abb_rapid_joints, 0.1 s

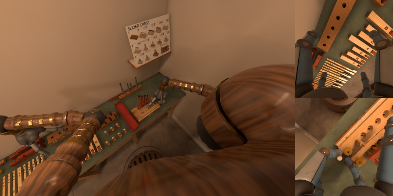R joints 78 61 -112 104 63 -76 21, 539 -363 844, -3 13 -99, 97 22 0, 19, tips 0 -20 179, 146 0 157, 0 19 178, -144 0 159. L joints -21 50 84 107 -53 -105 12, 537 541 980, 0 0 -100, 0 -100 0, 195, tips 0 110 179, 110 0 179, 0 -110 179, -110 0 179. Torso joints 484. Base. Head -25 56. Camera 101 -32 1716, 50 -24 -83, -42 -91 0
T_ROB_R: MoveAbsJ [77.8,60.7,-111.9,104.5,62.8,-75.8,21.3], vmax, fine, tool0;
T_ROB_R: g_MoveTo 18.7;
T_ROB_R: Set_thumb [0.0,-19.6,179.1];
T_ROB_R: Set_index [146.2,-0.1,157.4];
T_ROB_R: Set_middle [-0.1,18.7,178.4];
T_ROB_R: Set_ring [-144.2,-0.1,159.3];
T_ROB_L: MoveAbsJ [-21.5,50.4,84.1,107.2,-52.5,-105.3,11.7], vmax, fine, tool0;
T_ROB_L: g_MoveTo 195.4;
T_ROB_L: Set_thumb [0.0,109.7,178.8];
T_ROB_L: Set_index [109.8,0.0,178.8];
T_ROB_L: Set_middle [0.0,-109.8,178.8];
T_ROB_L: Set_ring [-109.8,0.0,178.8];
Set_torso [483.7];
Set_base [0.0,0.0,0.0];
Set_head [-25.1,56.2];

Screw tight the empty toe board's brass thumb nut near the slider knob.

T_ROB_R: MoveAbsJ [77.8,60.7,-111.9,104.5,62.7,-75.7,21.4], vmax, fine, tool0;
T_ROB_R: g_MoveTo 22.4;
T_ROB_R: Set_thumb [0.0,-22.6,179.1];
T_ROB_R: Set_index [146.2,-0.1,157.6];
T_ROB_R: Set_middle [-0.1,21.7,179.4];
T_ROB_R: Set_ring [-146.9,-0.1,156.5];
Set_base [0.2,0.1,0.0];
Set_head [-25.0,56.2];
